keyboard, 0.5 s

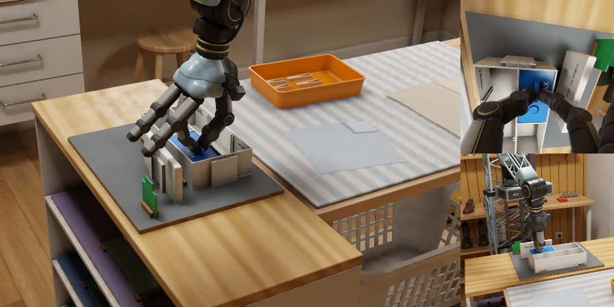R -45 664 1255, -14 99 -3, -84 -13 -53, 0, tips 0 -13 175, 30 122 159, 0 9 177, -30 122 159. Camera 755, 1 48 88, 100 -2 0

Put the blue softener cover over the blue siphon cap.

> f12 s1 l3
